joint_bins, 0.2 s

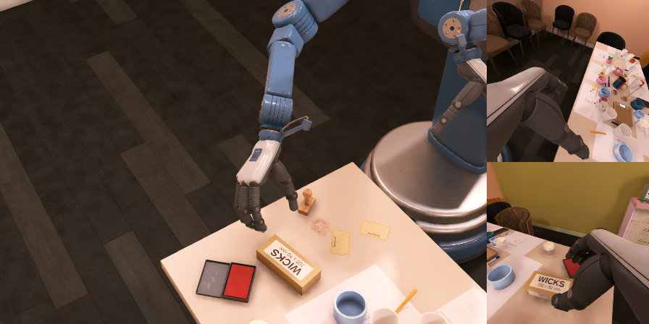R joints 65 8 -66 64 47 -41 58, 942 193 156, 5 59 -81, 99 10 13, 96, tips 21 8 177, 30 125 178, 6 125 178, -18 126 173, -39 128 155. L joints -30 129 34 142 -97 101 33, 535 428 369, 65 24 -72, 52 -83 19, 136, tips 21 15 175, 30 -148 177, 6 -149 178, -18 -150 173, -40 -147 146. Torso joints 330. Camera 1569 1047 1508, -36 -58 -73, -82 57 -5

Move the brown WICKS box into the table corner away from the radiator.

131 109 125 95 139 139 105 180 128 128 128 128 128 128 128 128 128 128 128 128 128 128 128 128 128 128 128 128 128 128 255 128 128 128 128 128 128 128 128 128 128 128 128 128 128 128 128
